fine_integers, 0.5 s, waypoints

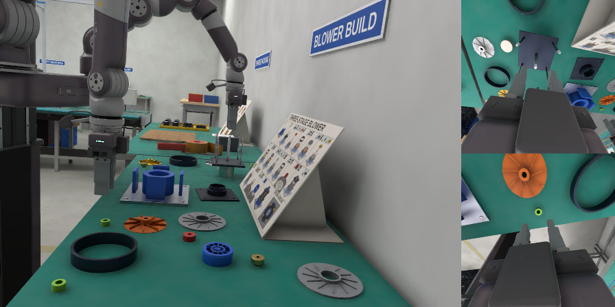R 313 -196 90, -1 0 -100, 29 -96 0, 38. L 470 377 193, 1 0 -100, 30 -95 1, 44. Base. Camera 714 -868 326, -18 97 -18, 97 20 9
31340,-19591,9020,31061,4641,-139,3844,47006,37726,19277,31010,4720,107,4443,0,0,0

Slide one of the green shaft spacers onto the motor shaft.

31333,-19580,9011,31059,4642,-142,3843,46576,38258,11137,31011,4721,102,4443,-2,2,-5
